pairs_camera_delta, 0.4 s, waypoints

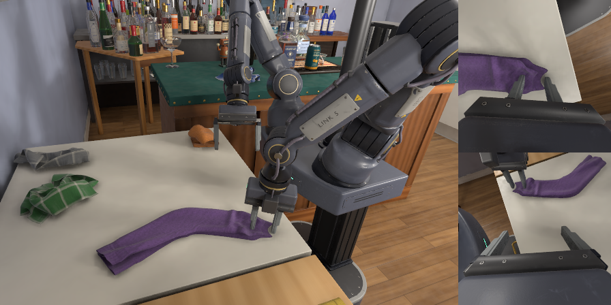R 23 -19 877, -1 98 -21, -100 -2 -5, 110. L 84 178 723, -11 86 50, 98 18 -8, 41. Base. Camera 1301, 4 -87 -49

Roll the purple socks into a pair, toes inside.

R: position x=+0 y=+0 z=+0 | L: position x=-3 y=+1 z=+1 rotation rx=+0.0 ry=-0.1 rz=+0.2 grip=-12 | base forward=+0 left=+0 turn_left=+0.0
